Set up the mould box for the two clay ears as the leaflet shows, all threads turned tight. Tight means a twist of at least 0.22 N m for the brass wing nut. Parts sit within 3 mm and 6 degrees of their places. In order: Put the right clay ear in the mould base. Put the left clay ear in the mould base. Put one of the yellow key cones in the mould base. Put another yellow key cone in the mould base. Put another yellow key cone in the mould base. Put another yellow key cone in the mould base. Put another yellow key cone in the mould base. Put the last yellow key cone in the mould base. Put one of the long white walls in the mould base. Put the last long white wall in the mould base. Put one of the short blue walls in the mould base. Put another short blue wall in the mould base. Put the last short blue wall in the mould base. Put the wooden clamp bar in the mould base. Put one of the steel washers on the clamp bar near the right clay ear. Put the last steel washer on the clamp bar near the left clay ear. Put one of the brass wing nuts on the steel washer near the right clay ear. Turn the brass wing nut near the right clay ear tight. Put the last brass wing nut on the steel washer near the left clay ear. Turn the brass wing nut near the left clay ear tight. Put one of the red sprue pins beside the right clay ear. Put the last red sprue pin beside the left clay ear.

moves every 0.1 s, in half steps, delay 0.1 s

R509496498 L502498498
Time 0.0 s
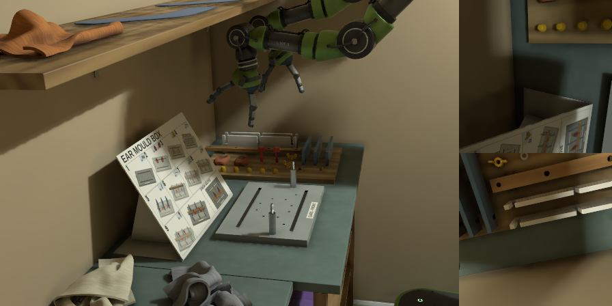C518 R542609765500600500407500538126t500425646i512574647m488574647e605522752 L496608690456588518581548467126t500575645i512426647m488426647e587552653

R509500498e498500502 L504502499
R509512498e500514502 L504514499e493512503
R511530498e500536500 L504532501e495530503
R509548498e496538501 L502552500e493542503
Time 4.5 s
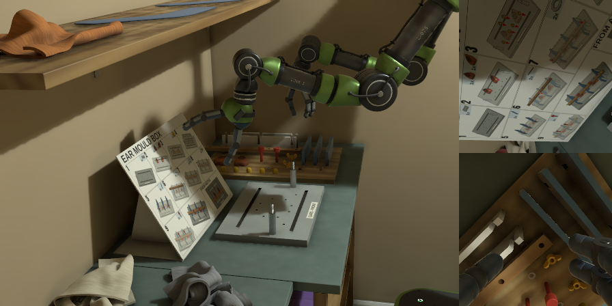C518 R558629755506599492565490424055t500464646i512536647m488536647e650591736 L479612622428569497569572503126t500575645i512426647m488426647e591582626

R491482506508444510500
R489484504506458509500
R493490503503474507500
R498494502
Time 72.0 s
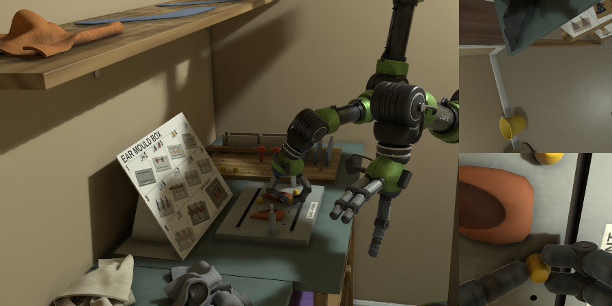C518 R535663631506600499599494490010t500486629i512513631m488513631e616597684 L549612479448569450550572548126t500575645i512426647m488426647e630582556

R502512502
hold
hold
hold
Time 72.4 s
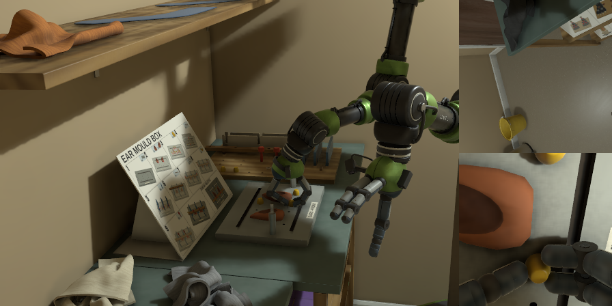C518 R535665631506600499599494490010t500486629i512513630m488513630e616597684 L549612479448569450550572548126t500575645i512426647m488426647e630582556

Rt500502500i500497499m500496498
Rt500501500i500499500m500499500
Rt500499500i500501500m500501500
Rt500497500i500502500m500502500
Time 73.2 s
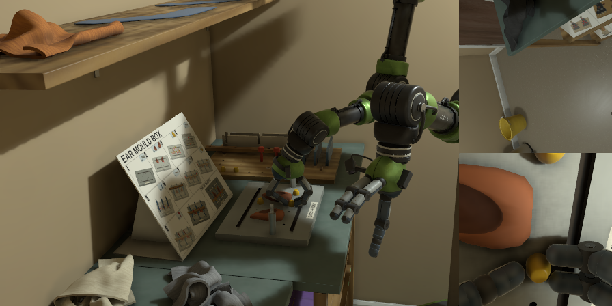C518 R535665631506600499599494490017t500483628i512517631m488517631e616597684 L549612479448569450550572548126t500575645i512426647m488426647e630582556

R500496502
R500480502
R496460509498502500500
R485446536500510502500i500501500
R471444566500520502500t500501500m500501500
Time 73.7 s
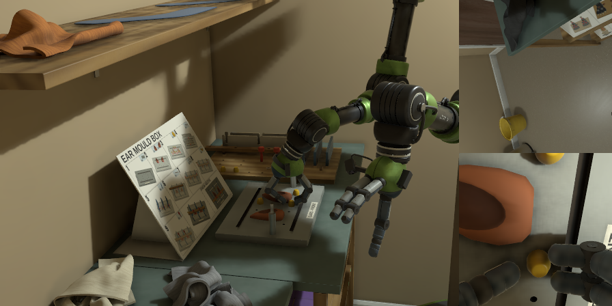C518 R534663631506600499599494490022t500480629i512518631m488518631e616597684 L549612479448569450550572548126t500575645i512426647m488426647e630582556

R459456596500530502500
R450470612500534502500
R446484620502536502500t500500501
R444490622502538502500
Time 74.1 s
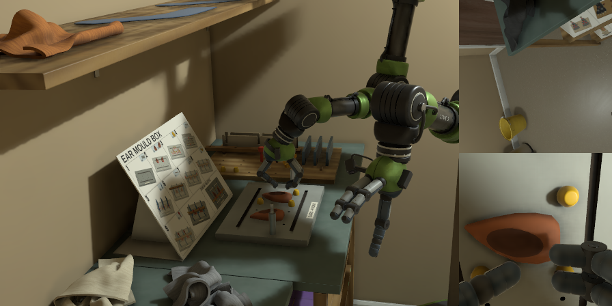C518 R528655644504600498597495476022t500480629i512519631m488519631e617597687 L549612479448569450550572548126t500575645i512426647m488426647e630582556

R444494622504538503500
R443496623504538503500
R443498623504538503500
R443500623504538503500
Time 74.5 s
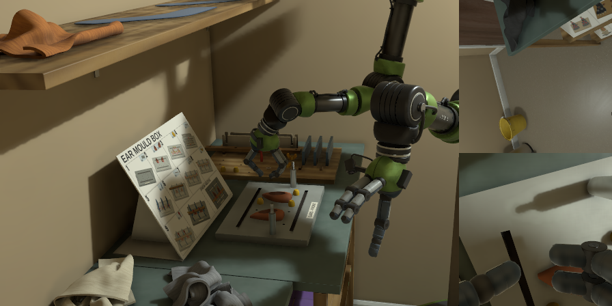C518 R519654664503600498590496456022t500480630i512519631m488519631e614597690 L549612479448569450550572548126t500575645i512426647m488426647e630582556

R444500622504538503500
R444500622504538503500
R444502622504538503500
R444506622504538503500
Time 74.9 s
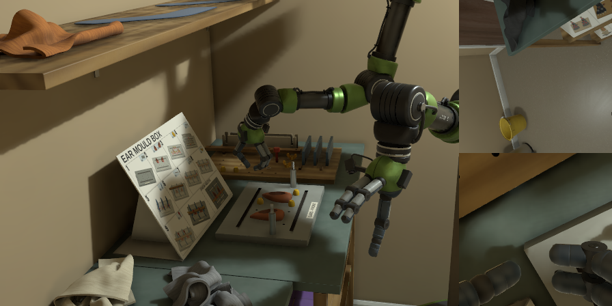C518 R510654682502600498579498439022t500480630i512519631m488519631e607595692 L549612479448569450550572548126t500575645i512426647m488426647e630582556

R446512618504536503500
R453520607502532502500
R466530579502524502500
R480532551502516500500
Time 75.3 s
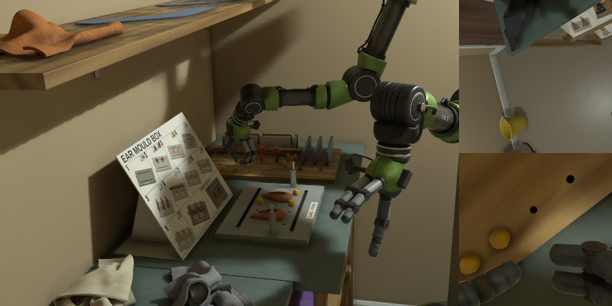C518 R500656703500600499563499422022t500480630i512519631m488519631e597592695 L549612479448569450550572548126t500575645i512426647m488426647e630582556

R491524525
hold
hold
hold
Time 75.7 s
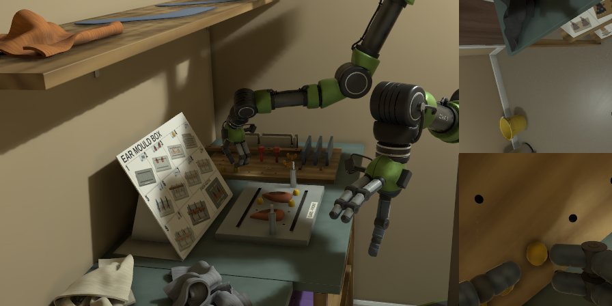C518 R497660710501600500557500418022t500480630i512519631m488519631e592590697 L549612479448569450550572548126t500575645i512426647m488426647e630582556

hold
R502502500500500502500
R500506500
R500510500
R500512500
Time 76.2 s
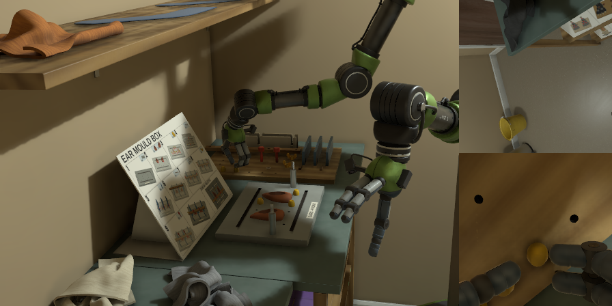C518 R497661710500600500557500418022t500480630i512519631m488519631e593590697 L549612479448569450550572548126t500575645i512426647m488426647e630582556

R502512500
R502514500
R502512500
R502512500
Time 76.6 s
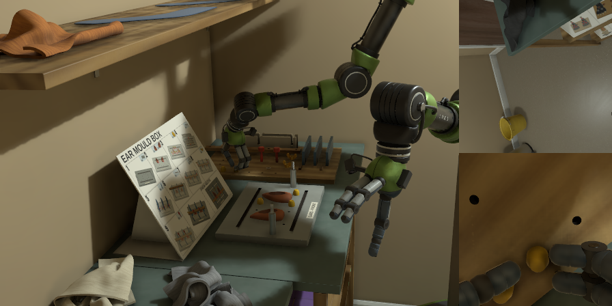C518 R497663710500600500557500418022t500480630i512519631m488519631e592590697 L549612479448569450550572548126t500575645i512426647m488426647e630582556

R502512500
R502512500
R502508502
R502504502
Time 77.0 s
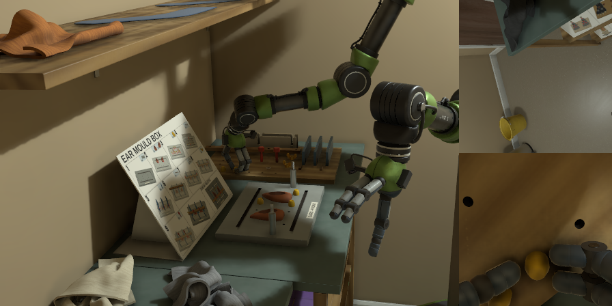C518 R497666710500600500557500418022t500480630i512519631m488519631e591590697 L549612479448569450550572548126t500575645i512426647m488426647e630582556

hold
R502502500t500499500
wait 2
Rt500504501i500494500m500495500
hold
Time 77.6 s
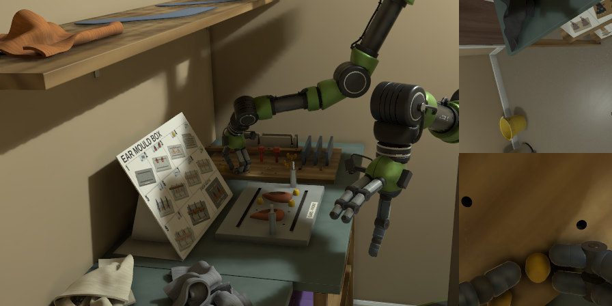C518 R497666710499600500557501418022t500480629i512519631m488519631e591589697 L549612479448569450550572548126t500575645i512426647m488426647e630582556

Rt500505501m500495500
Rt500505500i500494500m500495500
Rt500501500i500499500m500495500
Rm500495500
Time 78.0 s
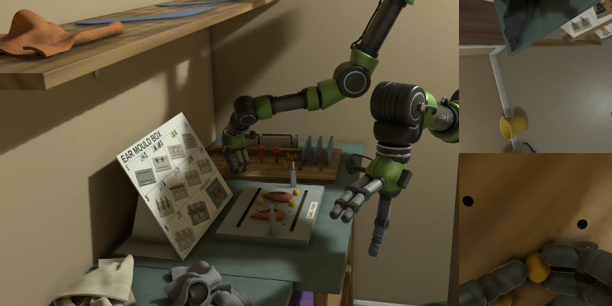C518 R497666710499600500557501418011t500485630i512513632m488513631e591589697 L549612479448569450550572548126t500575645i512426647m488426647e630582556

Rt500503499i500497498m500499499
Rt500505498i500496498m500498498
Rt500507496i500495497m500497497
hold
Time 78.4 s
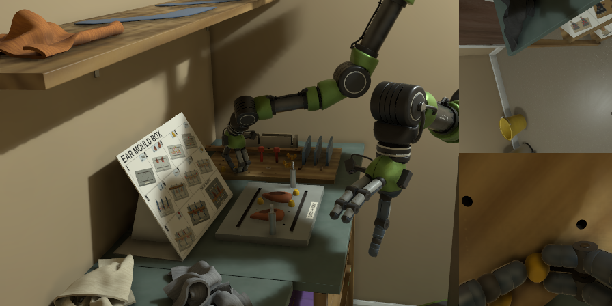C518 R497666710499600500557501418011t500485630i512513631m488513631e591589697 L549612479448569450550572548126t500575645i512426647m488426647e630582556

R502500500t500506497
R502498500
R502494500
R502488500
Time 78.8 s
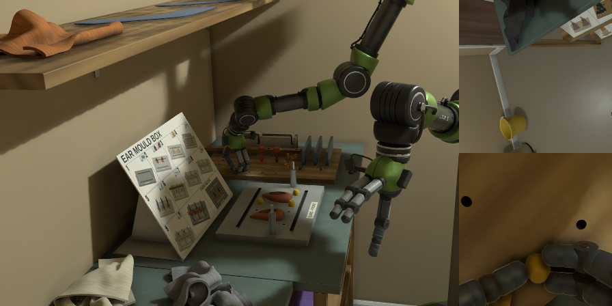C518 R497666710500600500557500418010t500486629i512513631m488513631e591589697 L549612479448569450550572548126t500575645i512426647m488426647e630582556

R502480500
R505464497t500503499i500495498m500497498
R509448487500498500500
R518438459
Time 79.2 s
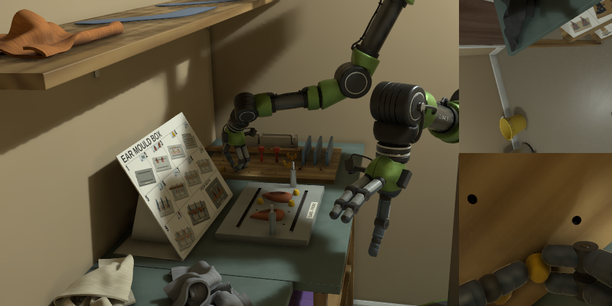C518 R497662709500600500557500418010t500486629i512513631m488513631e592590697 L549612479448569450550572548126t500575645i512426647m488426647e630582556

R530438430500496500500t500503499
R539450404500494500500
R548464391i500495497m500496498
R549478383500494500500t500504498i500494497
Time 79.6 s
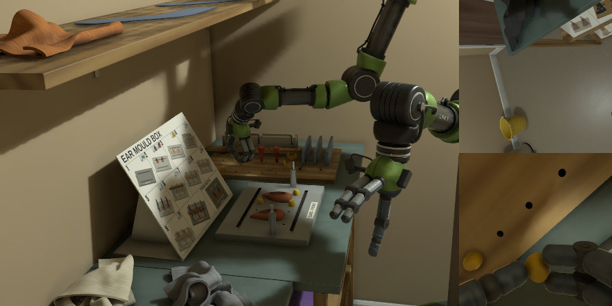C518 R501653698499600500559501420010t500486629i512513632m488513631e598592694 L549612479448569450550572548126t500575645i512426647m488426647e630582556

R550486381498494498500t500505498
R550494379498494498500
R550496379498494500500m500495497
R552498380500494500500
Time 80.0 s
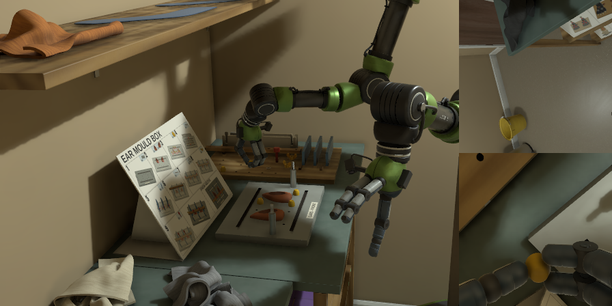C518 R509651678500600500562501421010t500486629i512513632m488513631e603594689 L549612479448569450550572548126t500575645i512426647m488426647e630582556

R552498380500494500500
R552500382500494498500
R550500381498494498500t500504499
R550502379498492500500t500503499i500495497m500496498
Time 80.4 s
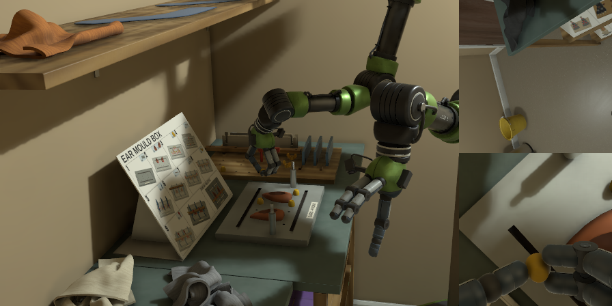C518 R518651658499600501565501424010t500486629i512513632m488513631e606594684 L549612479448569450550572548126t500575645i512426647m488426647e630582556

R550504379498492500500
R550508379t500503499
R549514383498494500500
R546528391498494500500
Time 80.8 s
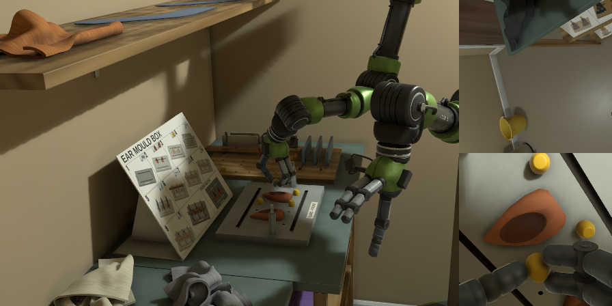C518 R526652637499600501567501426010t500486629i512513632m488513631e607593678 L549612479448569450550572548126t500575645i512426647m488426647e630582556

R541538406
R529546434t500504498
R517544463498498500500i500494496
R509532487t500505497m500495497
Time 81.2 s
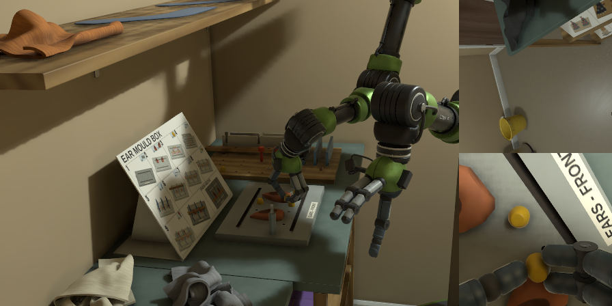C518 R531657623499600501569501428010t500486630i512513632m488513631e605591670 L549612479448569450550572548126t500575645i512426647m488426647e630582556

Rt500504498m500496497
hold
Ri500494497
hold
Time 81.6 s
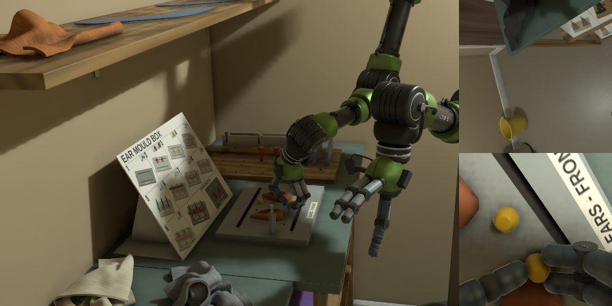C518 R532661621500600500570500428010t500486629i512513631m488513630e605590669 L549612479448569450550572548126t500575645i512426647m488426647e630582556

hold
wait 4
R499498504500500498500
R497500504495500495500
R497500504491500492500
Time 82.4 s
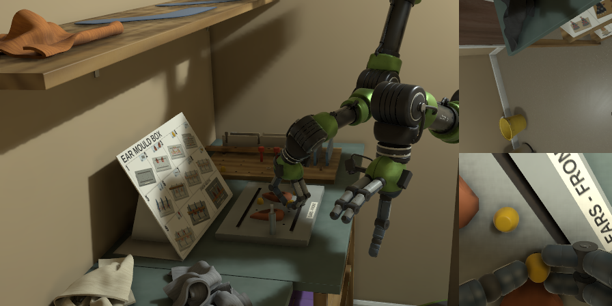C518 R532661621500600500570500428010t500486629i512513631m488513630e605590669 L549612479448569450550572548126t500575645i512426647m488426647e630582556

R499506504
R499508504
R502512502498500498500
R502512500
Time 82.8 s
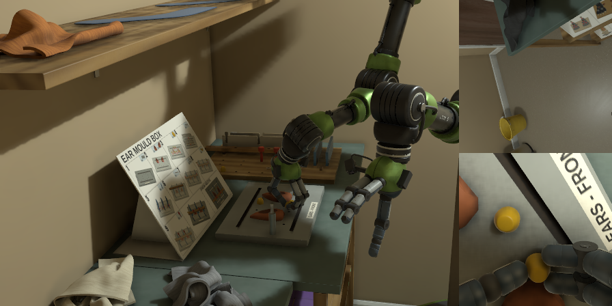C518 R532662621503600496569495428010t500486629i512513631m488513630e604590670 L549612479448569450550572548126t500575645i512426647m488426647e630582556

R502512502
R502510502
R499508504m500495498
hold
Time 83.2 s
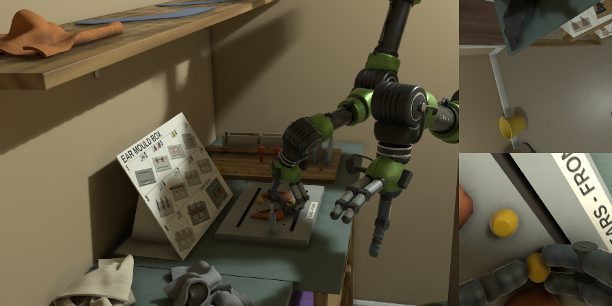C518 R532664621504600496569495428010t500486629i512513631m488513630e603590669 L549612479448569450550572548126t500575645i512426647m488426647e630582556

hold
Ri500493496m500495497
hold
Ri500494496
Rt500502499i500497498m500498499
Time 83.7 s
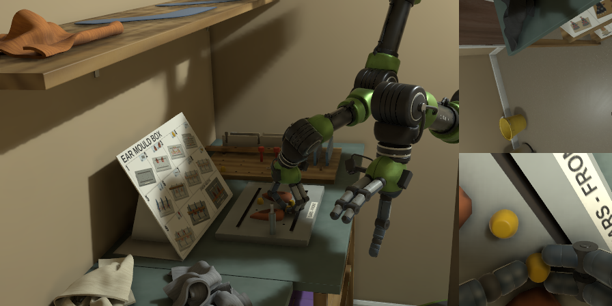C518 R532665621504600496569495428010t500486629i512513631m488513631e603590669 L549612479448569450550572548126t500575645i512426647m488426647e630582556

Rt500499500i500500501m500501500
Rt500498500i500502500m500502500
Rt500497500i500503500m500503500
Rt500496500i500504499m500504500
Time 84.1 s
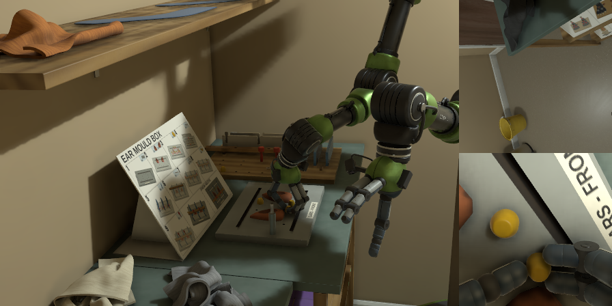C518 R532665621504600496569495428012t500485629i512514632m488514631e603590669 L549612479448569450550572548126t500575645i512426647m488426647e630582556

Rt500495500i500505499m500504500
Rt500495501
Rt500496501i500502500
R502486502t500497501
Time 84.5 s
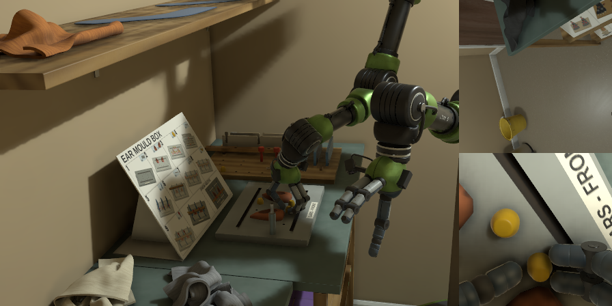C518 R532665621504600496569495428021t500481629i512519631m488518631e603590669 L549612479448569450550572548126t500575645i512426647m488426647e630582556

R502468502i500499500
R491452523t500499500
R477444555500502500500t500501500
R458450588502504502500t500502500
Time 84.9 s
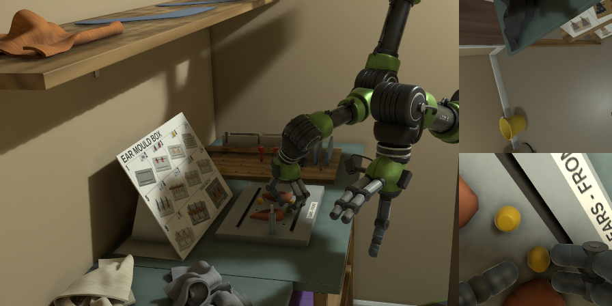C518 R531661622504600496569495428024t500478630i512519631m488519631e604590670 L549612479448569450550572548126t500575645i512426647m488426647e630582556

R448464610502506502500
R442480621502506502500
R439488625502506500500
R439494625502506500500
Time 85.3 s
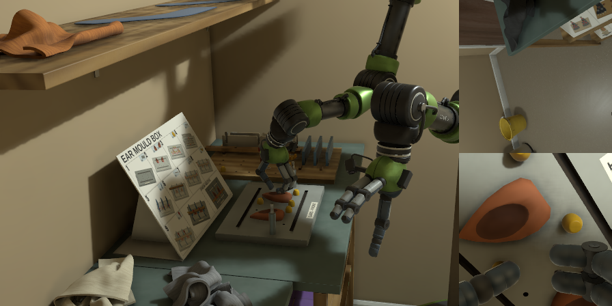C518 R524654638503600496568495426022t500480630i512519631m488519631e604592677 L549612479448569450550572548126t500575645i512426647m488426647e630582556

R441496625502506502500
R441498625504506503500
R441498627504506503500
R439498627504506503500
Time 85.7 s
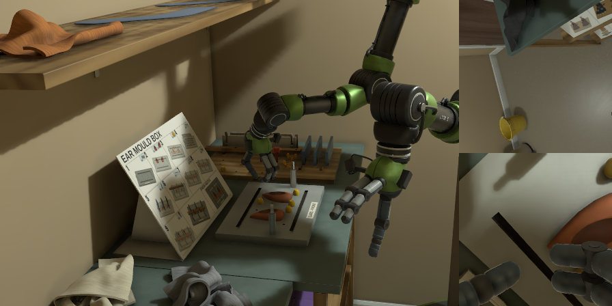C518 R513654658502600497565496424022t500480630i512519631m488519631e602593683 L549612479448569450550572548126t500575645i512426647m488426647e630582556

R439498627502506502500
R441500625502506502500
R441500625502506502500
R441500625504506503500
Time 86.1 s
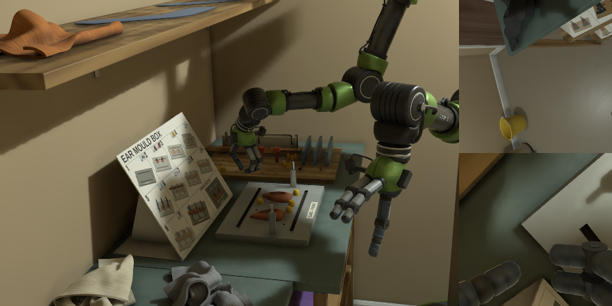C518 R503654679502600498562497422022t500480630i512519631m488519631e597591688 L549612479448569450550572548126t500575645i512426647m488426647e630582556

R439502625504506503500
R441508623504506503500
R443516617502506502500
R455526597502506502500
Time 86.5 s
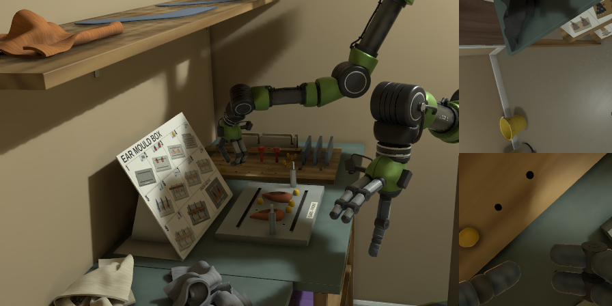C518 R493654699501600499560499420022t500480630i512519631m488519631e588588694 L549612479448569450550572548126t500575645i512426647m488426647e630582556

R469532567
R485530538
hold
R501506506
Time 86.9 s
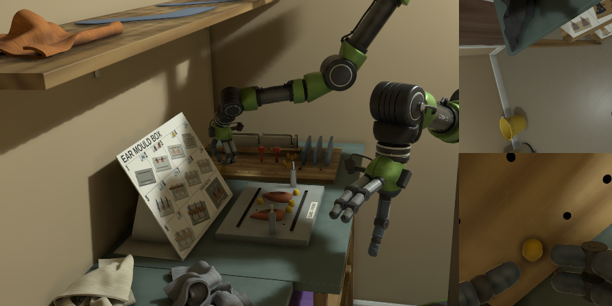C518 R486660712501600500558499418022t500480630i512519631m488519631e581583698 L549612479448569450550572548126t500575645i512426647m488426647e630582556

hold
hold
R502498500
hold
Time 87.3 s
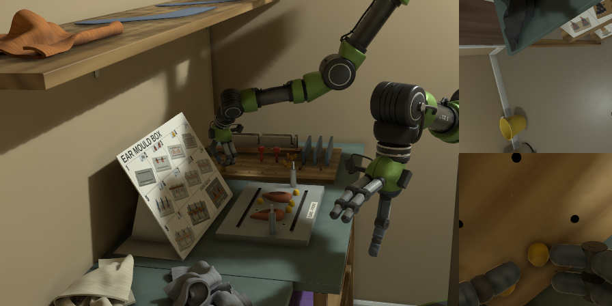C518 R486661713500600500558500418022t500480630i512519631m488519631e580583698 L549612479448569450550572548126t500575645i512426647m488426647e630582556

hold
hold
R502498498
hold
hold
R502498500
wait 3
R502502502
R502506502
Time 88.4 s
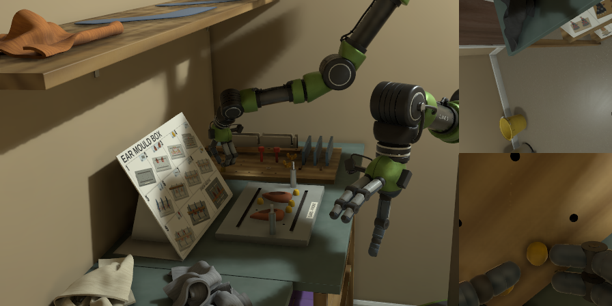C518 R486661713500600500558500418022t500480630i512519631m488519631e580583698 L549612479448569450550572548126t500575645i512426647m488426647e630582556

R502510502
R502512500
R502512500
R502512500
